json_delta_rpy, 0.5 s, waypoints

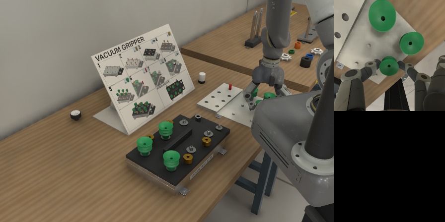R 474 -89 839, 0 0 -100, -32 -95 0, 42, tips 0 -35 176, 30 125 157, 0 31 178, -30 125 157. Base. Camera -410 556 1510, 79 -24 -56, -28 -96 0

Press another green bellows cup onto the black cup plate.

{"arm": {"position": {"x": -0.3, "y": 0.7, "z": 19.2}, "rotation": {"roll": 0.0, "pitch": 0.0, "yaw": 0.2}, "grip": 0.15, "thumb": {"thumb_x": 0.0, "thumb_y": 25.6, "thumb_z": -8.9}, "index": {"index_x": 0.0, "index_y": -9.4, "index_z": 7.5}, "middle": {"middle_x": 0.0, "middle_y": -37.4, "middle_z": -15.7}, "ring": {"ring_x": 0.0, "ring_y": -8.8, "ring_z": 7.2}}}
